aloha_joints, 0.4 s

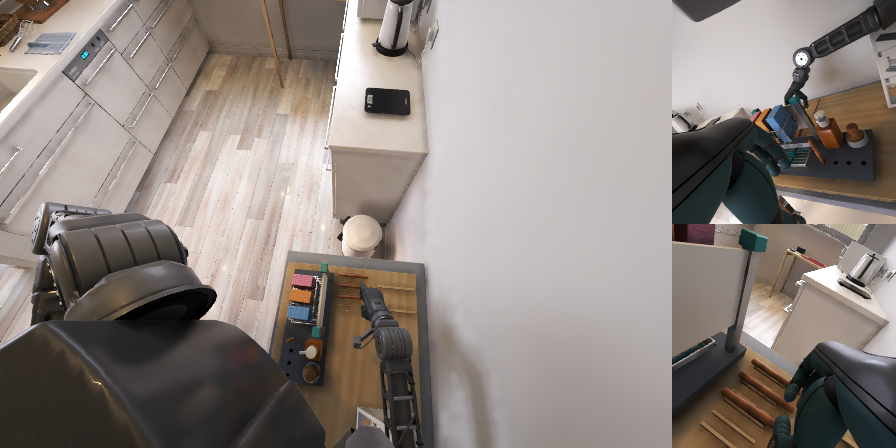R joints -3 23 -49 108 23 -51 -2, 299 28 85, -12 11 -99, 61 79 2, 9, tips 18 30 106, 18 63 108, 6 44 74, -10 40 66. L joints -41 56 -108 121 -102 -98 112, -149 163 243, 19 -9 -98, -97 11 -20, 52, tips 15 -13 125, 23 -81 126, 7 -80 125, -10 -40 66. Torso joints 707. Base. Camera 197 45 887, 25 30 -92, 77 -64 0
[-0.713, 0.980, -1.893, 2.105, -1.779, -1.714, 1.951, 0.54, 0.015, -0.013, 0.125, 0.023, -0.081, 0.126, 0.007, -0.080, 0.125, -0.010, -0.040, 0.066, -0.048, 0.405, -0.855, 1.887, 0.402, -0.885, -0.031, 0.09, 0.018, 0.030, 0.106, 0.018, 0.063, 0.108, 0.006, 0.044, 0.074, -0.010, 0.040, 0.066, 0.707, 0.000, 0.000, 0.000]

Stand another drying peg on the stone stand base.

[-0.713, 0.980, -1.893, 2.105, -1.779, -1.713, 1.951, 0.54, 0.015, -0.013, 0.125, 0.023, -0.080, 0.126, 0.007, -0.080, 0.125, -0.010, -0.040, 0.066, 0.010, 0.354, -0.804, 1.696, 0.647, -0.849, -0.028, 0.10, 0.017, 0.030, 0.106, 0.018, 0.064, 0.108, 0.006, 0.044, 0.073, -0.010, 0.040, 0.066, 0.707, 0.000, 0.000, 0.000]
